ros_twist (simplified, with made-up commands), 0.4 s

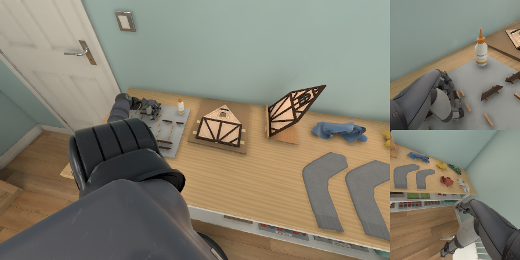R 324 -488 409, 0 0 -100, 100 0 0, 96, tips 15 -12 123, 21 106 124, 4 106 125, -13 107 122, -28 104 102. L 295 719 7, 24 -25 -94, -81 -59 -5, 18, tips 18 -24 106, 17 -70 107, 6 -43 74, -10 -40 66, -21 -39 59. Base. Head 55 50. Camera 94 62 652, 37 53 -77, 82 -58 0

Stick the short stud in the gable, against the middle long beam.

right_twist: {linear: {x: 0.000, y: 0.000, z: 0.000}, angular: {x: 0.00, y: 0.00, z: 0.00}}
right_gripper: {position: 0.096}
right_thumb: {thumb_x: 0.000, thumb_y: 0.000, thumb_z: 0.000}
right_index: {index_x: 0.000, index_y: 0.000, index_z: 0.000}
right_middle: {middle_x: 0.000, middle_y: 0.000, middle_z: 0.000}
right_ring: {ring_x: 0.000, ring_y: 0.000, ring_z: 0.000}
right_little: {little_x: 0.000, little_y: 0.000, little_z: 0.000}
left_twist: {linear: {x: 0.000, y: 0.000, z: 0.000}, angular: {x: 0.00, y: 0.00, z: 0.00}}
left_gripper: {position: 0.011}
left_thumb: {thumb_x: 0.000, thumb_y: -0.011, thumb_z: 0.000}
left_index: {index_x: 0.003, index_y: 0.015, index_z: 0.000}
left_middle: {middle_x: 0.000, middle_y: 0.000, middle_z: 0.000}
left_ring: {ring_x: 0.000, ring_y: 0.000, ring_z: 0.000}
left_little: {little_x: 0.000, little_y: 0.000, little_z: 0.000}
cmd_vel: {linear: {x: 0.000, y: 0.000}, angular: {z: 0.000}}
head: {pan: 0.00, tilt: 0.00}
